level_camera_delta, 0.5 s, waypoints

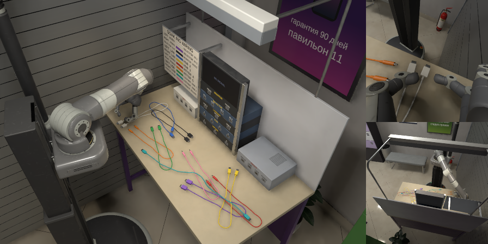R -366 1310 1425, -51 70 -50, -79 -14 60, 32, tips 0 -30 158, 30 121 160, 0 25 160, -30 123 159. Camera 1338, 0 69 73, 100 0 0

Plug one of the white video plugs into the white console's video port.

R500493500500500500499t500501500i500505496m500501500r500503498
